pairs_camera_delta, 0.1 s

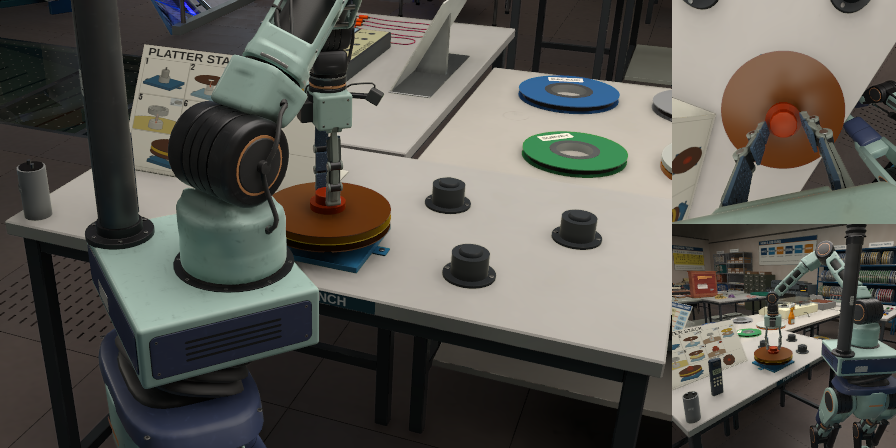R -15 -66 1592, 0 90 44, 29 42 -86, 56. Base. Camera 768, 1 -89 -45

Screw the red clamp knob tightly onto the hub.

position x=+0 y=+0 z=+0 rotation rx=+0.1 ry=-24.0 rz=-12.0 | base forward=+0 left=+0 turn_left=+0.0
